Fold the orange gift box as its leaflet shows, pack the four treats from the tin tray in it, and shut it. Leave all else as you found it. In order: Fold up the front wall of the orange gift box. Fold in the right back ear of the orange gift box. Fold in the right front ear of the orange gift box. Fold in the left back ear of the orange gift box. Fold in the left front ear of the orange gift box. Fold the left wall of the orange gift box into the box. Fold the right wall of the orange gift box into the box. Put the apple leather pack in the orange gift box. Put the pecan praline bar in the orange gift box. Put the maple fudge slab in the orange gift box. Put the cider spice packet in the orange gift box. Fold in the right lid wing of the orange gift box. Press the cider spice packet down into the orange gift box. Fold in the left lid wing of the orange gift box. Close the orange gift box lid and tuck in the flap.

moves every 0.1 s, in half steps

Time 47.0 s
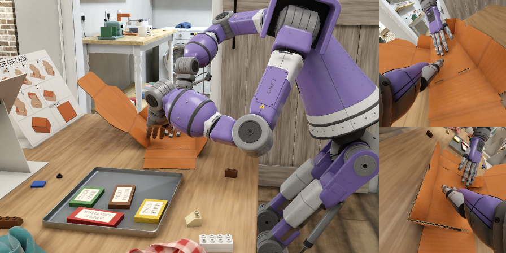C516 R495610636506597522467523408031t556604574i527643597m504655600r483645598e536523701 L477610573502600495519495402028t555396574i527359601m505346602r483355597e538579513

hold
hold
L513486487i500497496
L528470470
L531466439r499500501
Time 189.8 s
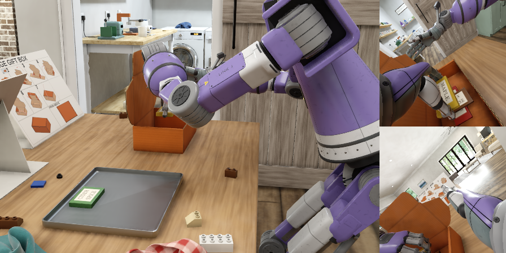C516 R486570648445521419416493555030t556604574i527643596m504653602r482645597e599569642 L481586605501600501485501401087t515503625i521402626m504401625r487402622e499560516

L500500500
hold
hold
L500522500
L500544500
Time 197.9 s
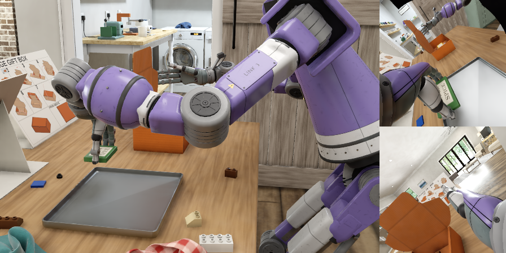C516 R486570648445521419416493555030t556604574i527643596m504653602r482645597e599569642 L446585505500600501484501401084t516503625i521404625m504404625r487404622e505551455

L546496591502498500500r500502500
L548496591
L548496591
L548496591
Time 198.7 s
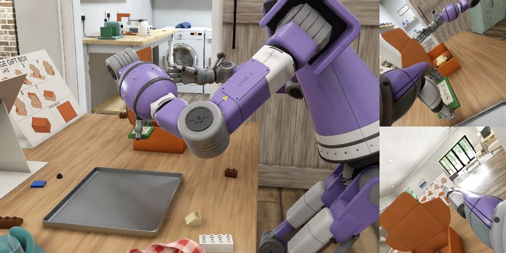C516 R486570648445521419416493555030t556604574i527643596m504653602r482645597e599569642 L467584543500600502485502401084t515503625i521404625m504404625r487404622e505561466

L542498592
L537498597
L529498597
L521502598
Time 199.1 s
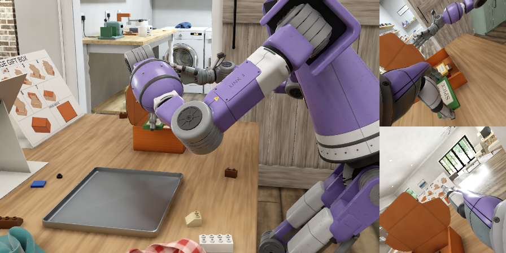C516 R486570648445521419416493555030t556604574i527643596m504653602r482645597e599569642 L474583564500600502485502401084t515503625i521404625m504404625r487403622e502564480

L517504599
L513502599
L513502601
L513504601
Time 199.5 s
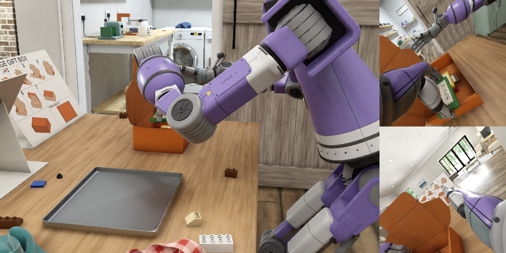C516 R486570648445521419416493555030t556604574i527643596m504653602r482645597e599569642 L478584586500600502485502401084t515503625i521404625m504404625r487404622e499564497

L513504599
L512502587
L509500565
L505502544
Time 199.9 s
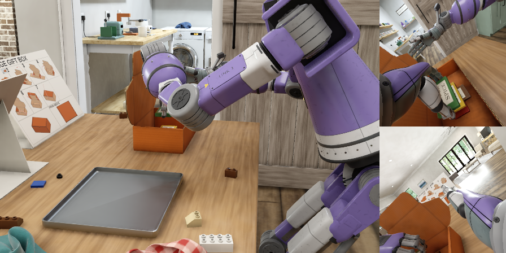C516 R486570648445521419416493555030t556604574i527643596m504653602r482645597e599569642 L480585601500600502485502401084t515503625i521404625m504404625r487403622e499561513

L503502526
L502500514
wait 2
Lt499479501m500507500r501503500
hold
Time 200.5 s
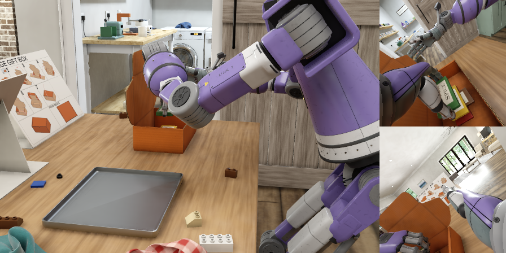C516 R486570648445521419416493555030t556604574i527643596m504653602r482645597e599569642 L480585605500600502485502401084t515503625i521404625m504404625r487404622e499560516

R499500494 L500510500
R498500484 L500530500
R498500478 L500550498
R497500476 L500564500
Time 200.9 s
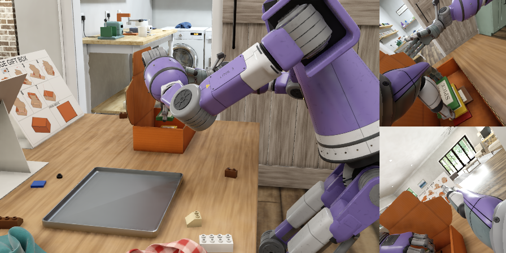C516 R486570645445521419416493555030t556604574i527643596m504653602r482645597e600570641 L480591605500600502485502401084t515503625i521404625m504404625r488404622e501562515

R500500478 L500558500
R500500480 L500536500
R498500484 L500518500
R499500488 L500510500
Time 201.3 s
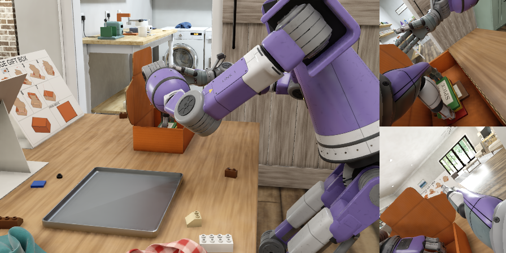C516 R486570641445521419417493555030t556604574i527643596m504653602r482645597e601570641 L480600605500600502485502401084t515503625i521404625m504404625r488404622e503565515

hold
R500500498
Lr500504501
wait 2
R500500486 L500508500
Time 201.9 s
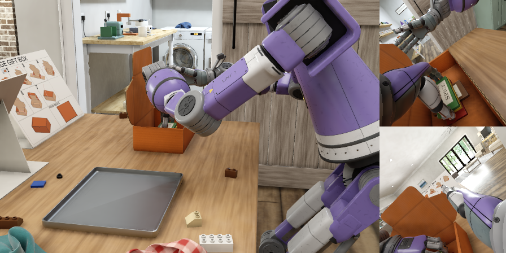C516 R486570640445521419416493555030t556604574i527643596m504653602r482645597e601570640 L480600605500600502485502401084t515503625i521404625m504404625r487404622e503565515

R507500471 Lt500479501r500503500
R533502472500492500500 L500508498
R558504477500480500500
R564508479500470500500i501499502
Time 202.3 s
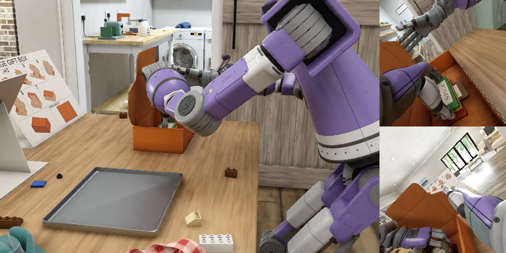C516 R492570636449521416414493550032t556604574i526647591m504654601r482645597e606570638 L480600606500600502485502401084t515503624i521404625m504404625r487404622e504565515

R556508480500462500500
R542510479500460500500i502496505
R530512479500458500500i501495507m500499502r500499501
R518510478500458500500i500494507e465488532
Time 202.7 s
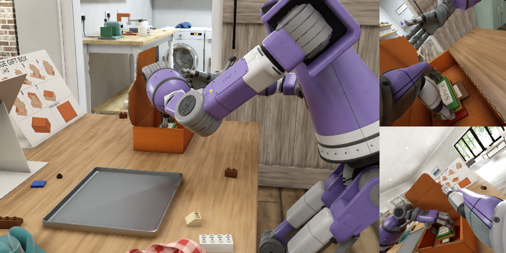C516 R503572631473520406404493526032t556604574i528647593m504654602r482645597e606570639 L480600605500600502485502401084t515504624i521405625m504404625r487404622e504565515

R504506477500460500500i499494508
R483504474500460500500i499494507m500500499
R461502472500460500500i499495505m500499500
R437502481500462498500i499499500m499500500
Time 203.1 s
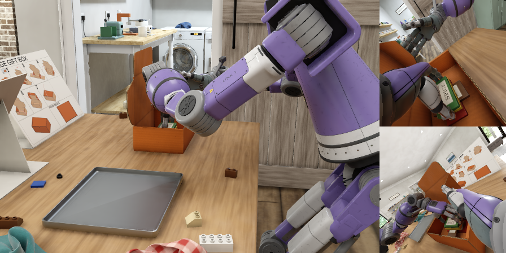C516 R501573626500520402400492498029t556604574i527640601m505656599r482644598e592568646 L480600605500600502485502401084t515504624i521405625m504404625r487404622e504565515

R424506490502466498500i500503496m499497503
R425508498502474500500i500504496m499497503
R440508503502482500500
R464504504
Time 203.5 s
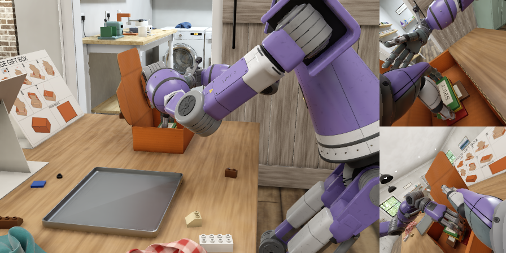C516 R487575625520520404403493478029t556604574i527643597m504651603r483643599e568567648 L480600605500600502485502401084t515504624i521405625m504404625r487404622e504565515

R490500501r499502498
R524498497500504500500r499503497 Lt502478501i501510501m500506500
R552496494500510500500r499503497
R576500500500522500500m500502499
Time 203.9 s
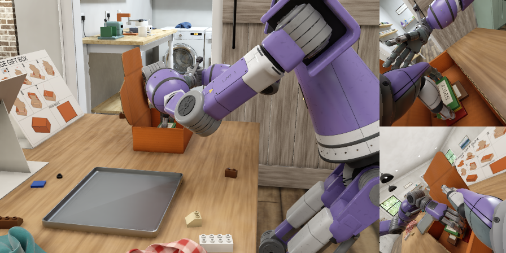C516 R490575625520520404403493478029t556604574i527643597m504651604r482645597e574567648 L480600605500600502485502401084t515503624i521404625m504404625r487404622e504565515

R587502506500530500500r500499500
R575500524500536500500
R551496539498534500500
R525496544498524500500e549490490
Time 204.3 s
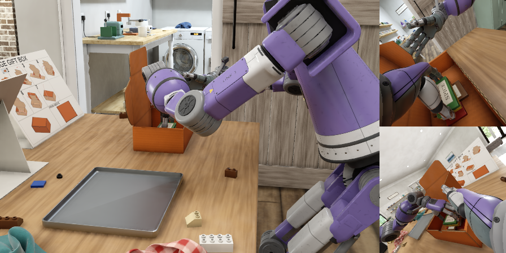C516 R506574629494521402400493504030t556604574i527643597m504653602r482644597e599567645 L480600605500600502485502401084t515503624i521404625m504404625r487404622e504565515

R510496539498514498500m500500499
R501496528500508498500
R502500514
R501500506
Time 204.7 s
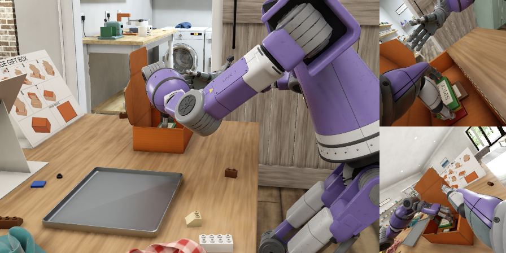C516 R507574635487521403401494512030t556604574i527643597m504653602r482645597e602565645 L480600605500600502485502401084t515503624i521404625m504404625r487404622e504565515

hold
hold
R515506512524484499500 Lt501484501i500508501m500505500
R533514525550468500500 L502504500t500495501i500503501m500502501r500501500
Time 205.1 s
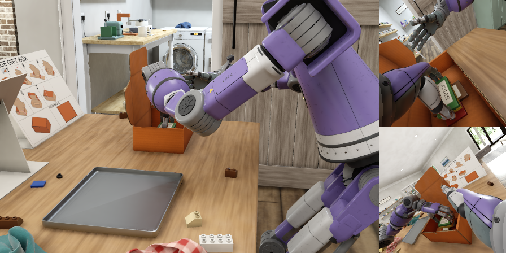C516 R508574636491527404400493507030t556604574i527643597m504653602r482645597e601563647 L480600605500600502485502401084t515503624i521404625m504404625r487404622e504565515

R540512530560462499500 L502502500t500501500i500499500m500499500r500499500
R537510526562460499500 L502496498t500501500i500499500m500499500r500498500
R528508517561460503500 L502482498t500501501i500498500m500498500r500498500
R519508510559458507500 L500460498t500501500i500498500m500498500r500497500
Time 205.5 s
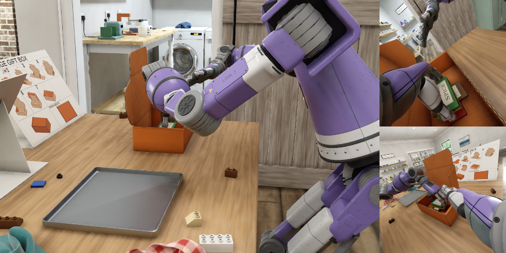C516 R517578642516566427403497476030t556604574i527643597m504653601r482645597e599552656 L480598605500600502485502401089t515506624i521402625m504402625r487402622e503565515

R506508499556456512500e481452530 L500432496500498500500t500504500i500495500m500494500r500494500
R493506491552454516500 L499416488500496500500t500505499i500494499m500494500r500493500
R486502483550452519500 L497432456500490500500
R482500480550452519500 L498458424498484500500t500501500
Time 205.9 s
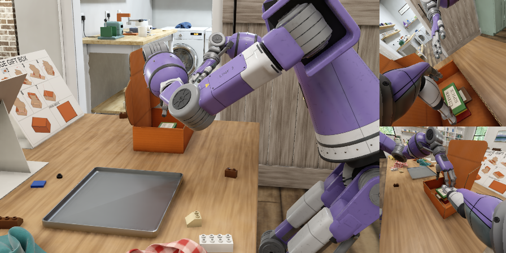C516 R517581642526588461415502448030t556604574i527643597m504653601r482645597e595542662 L480584603499600503487502401096t515511623i521396625m503396625r487395622e500561512

R475498473550452519500 L497482404498480498500
R468500467546454517500 L497492404498480498500i500498499
R460508466536464512500e447498508 L496498412498482498500
R454516467523476508500e438550489 L496500430498484498500
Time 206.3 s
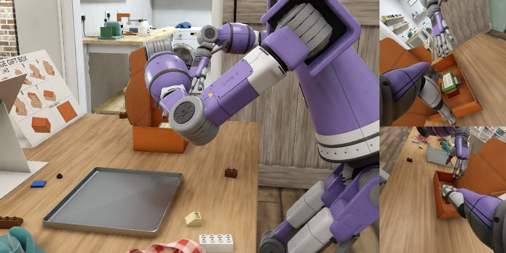C516 R510581638520598506438518424030t556604574i527643597m504653602r482645597e585536666 L479580581499600501503501400096t515511623i521399626m503396625r487394622e501565495

R450520463517480504500 L497500438498486498500
R441524456516478502500 L496498426498482500500
R430534447516478502500 L494496406500476500500
R441544456512482503500 L490494396500472498500
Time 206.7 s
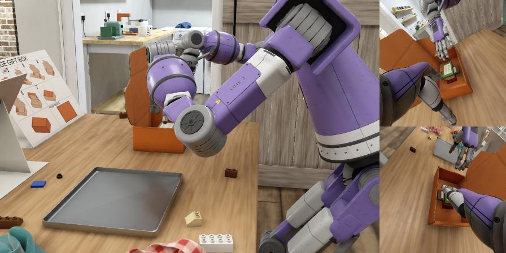C516 R497587629516596522450527417030t556604574i527643597m504653601r482645597e567550660 L478580565499600501517501402096t515511623i521400626m503396625r487394622e505567480

R469552477506490501500 L487492401500468498500
R494552501 L487492403498466500500
R508542515 L487492405498466500500
R509528513m500499502 L486494413500470498500
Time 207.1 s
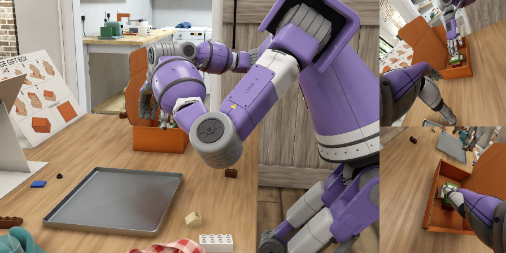C516 R493597628514596524454528416032t556604574i527643597m505657597r482645597e564554657 L475578543499600501541501409096t515511623i521400626m503396625r487394622e512566462

L488496431500476498500
Rm500494508r500501500 L491498459498484500500
Rm500495506 L496498484498494500500
R504510502508500495500m499494507r500499501
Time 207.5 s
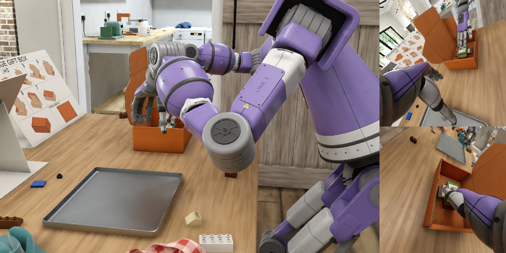C516 R494598628512597522453525415033t556604574i527644597m505659595r482646596e566554657 L474577533499600501552501414096t515511623i521400626m503396625r487394622e517564455

Rm499494508r500499501
Rm499493509
Rm499492510r500499501
Rm499491511
Rm499490512
Rm499489513 L496502502
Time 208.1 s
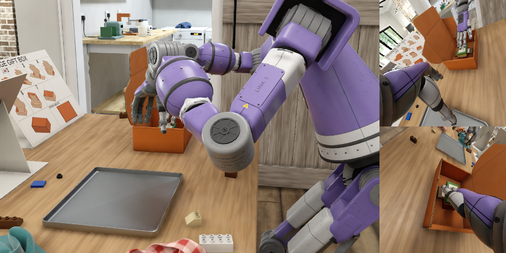C516 R493597628511597523453525415032t556604574i527643597m504658596r482645597e566554657 L474577533499600500551501414096t515511623i521400626m503396625r487394622e516564455

Rm500488513
Rm500487514
Rm500487514
hold
R505512506m499487514 Lt503499501i500494498
Rm499486515 Lt525486502i501486495m501493499r500499500
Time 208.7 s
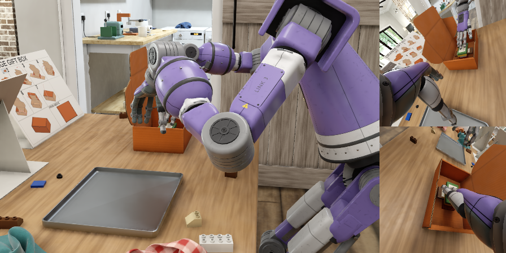C516 R493597628511597522453525415032t556604574i527643597m504657597r482645597e567554657 L473577534499600500551501414096t515511623i521400626m503396625r487394622e516564455

Lt552454493i503469484m501480496r499489496
Rm499485516 Lt556426474i505465477m501463486r497475488
Rm499485516 Lt527412456i504473478m500466484r496470483
Rm499484517 Lt489427458m500478486r497474482
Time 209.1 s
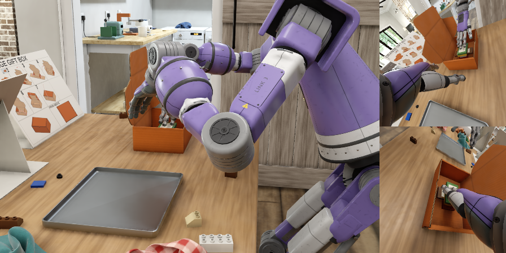C516 R493597628511597522453525415031t556604574i527643597m504656598r482645597e566554657 L473577534499600500551501414063t580439600i526363604m504360614r484370611e516564455

Rm499482518 Li501494493m500488489r498486488
Lm500493493r499493493
Rm499481518 Lt492495497m500495495
L508500503507494493500
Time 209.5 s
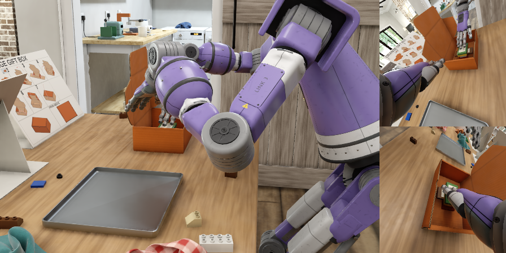C516 R493597628511597522453524415031t556604574i527643597m504655600r482645597e567554657 L473577534499600500551501414030t557397575i526357597m504347602r482355598e516564455

Rm499482517 L529500507522480477500
Rm499482517 L547498511534470466500
Rm499481518 L554496516540466461500
L552494518544464461500
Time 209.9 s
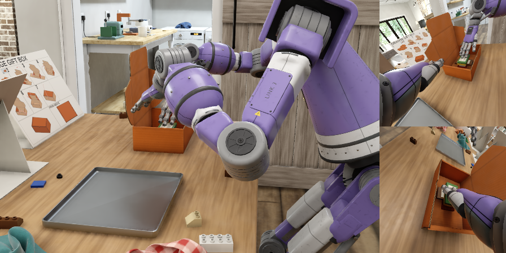C516 R493597628510597522453524415031t556604574i527643597m504655600r482645597e567554657 L483576537518595524568506427030t555396575i526357597m504346602r482355598e526569452

L545492521542464461500
L537490524544462463500
L521492530545460471500
L502496536546456477500
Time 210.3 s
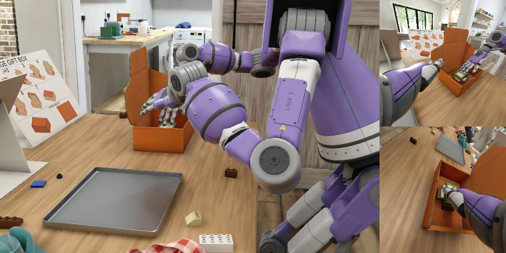C516 R493597628510597522453524415030t556604574i527643597m504655601r482645597e567554657 L491574543529575560587506451030t555396575i526357597m504346602r482355598e543577454

Rm499481517 L481498544545454485500
L463500550545452493500
L450500556546450497500
Rm499480517 L440500559544448499500
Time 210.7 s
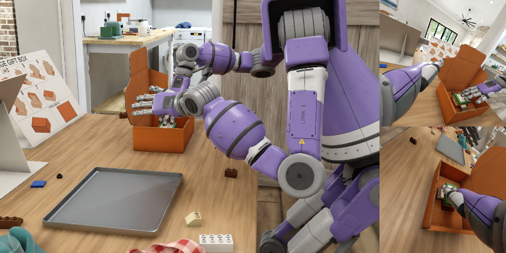C516 R493597627510597522453524415030t556604574i527643597m504654601r482645597e567554657 L484572554507547588599509487030t555396575i526357597m504346602r482355598e560588471

L434496560542448499500e550526625
L442494559536454500500e530512605
L464496558524470501500e517506585
L486498552512484501500e509502559
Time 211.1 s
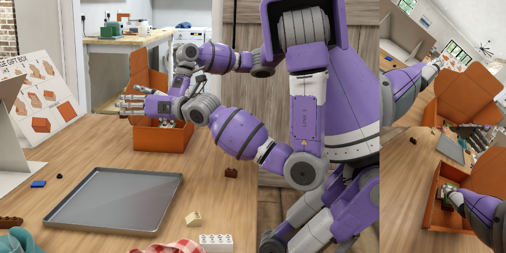C516 R493597627510597521453524415030t556604574i527643597m504653602r482645597e567554657 L472570566479522595598507520030t555396575i526357597m504346602r482355598e567591494

L496498535e501500528
Rm499481517 L498498518502498500500e499500510
hold
hold
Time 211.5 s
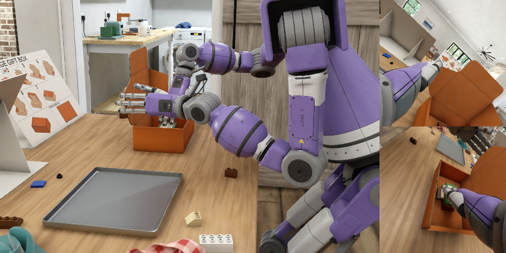C516 R493597627510597522453524415030t556604574i527643597m504653602r482645597e567554657 L471570571476520595597507523030t555396575i526357597m504346602r482355598e567591498

hold
Rm500480517 L506502513498500500500e502500504
L515504525e509500509
L540504518498508500500e518498482
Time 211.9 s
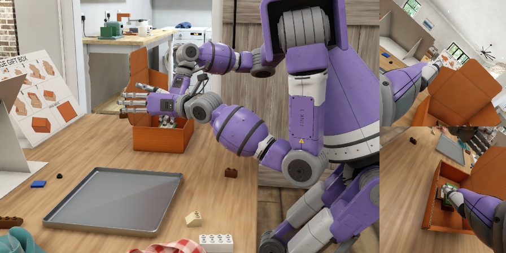C516 R493597627510597521453524415030t556604574i527643597m504653602r482645597e567554657 L473570573476521595597507523030t555396575i526356596m504346602r482355598e568591499

L563504503498520500500e520496443
Rm499481517 L566506497500530500500e496494412
Rm500482516 L558508500500536500500e466492393
L549510507500540500500i502504505
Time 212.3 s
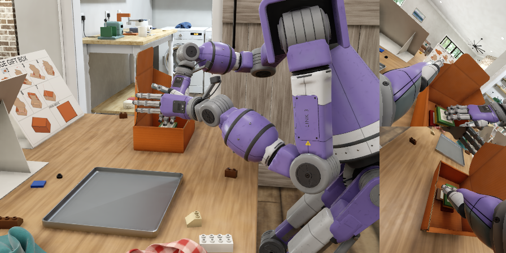C516 R493596628510597521453523415029t556604574i527643597m504651605r482645597e567554657 L486571572492521597599508506033t555396575i526352592m505345600r482355598e569590483

Rm500484514 L538512514500542498500m500502503
L524512519500542498500i500505506
Rm500485513 L511510523500542498500i499505506m500501501
L491506529498542498500i499505506m500499499
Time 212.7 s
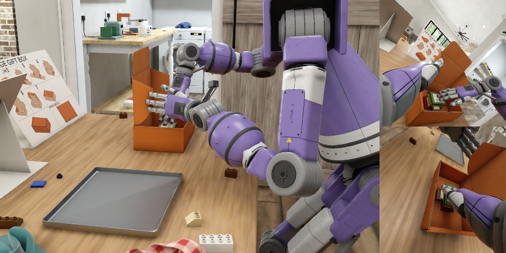C516 R493597628510597521453523415029t556604574i527643597m504652604r482645597e567554657 L494573576520521596597508478030t555396575i528356596m505346602r482355598e550585466

Rm501486513 L474504537498540498500i498504505
L454506535498534498500i499500501
Rm501486512 L439508529498528498500i499498498m498501501e382444509
Rm500486513 L434508523498524498500i500498497m498502502e428476536
